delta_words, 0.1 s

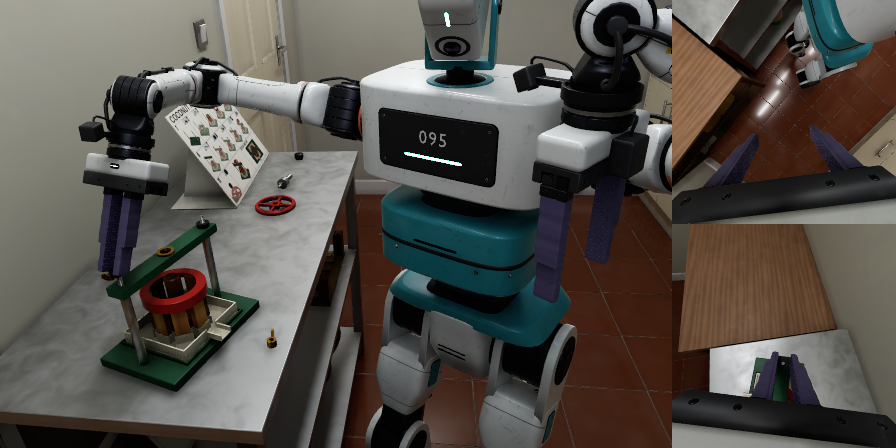R -371 423 717, -21 89 -41, -89 -1 45, 21. L 237 337 508, 0 100 0, 77 0 64, 94. Base. Camera 641, -3 46 89, 100 7 0

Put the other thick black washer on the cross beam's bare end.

R down 6 close 9 L right 0 B500500500
